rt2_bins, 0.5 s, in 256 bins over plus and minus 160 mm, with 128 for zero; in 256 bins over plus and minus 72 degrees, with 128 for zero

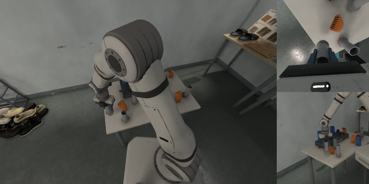R 339 378 133, -1 0 -100, -12 -99 0, 36. Base. Camera -1 155 753, 62 4 -79, 6 -100 0

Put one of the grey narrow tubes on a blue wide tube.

0 205 112 193 128 128 145 194 128 128 128
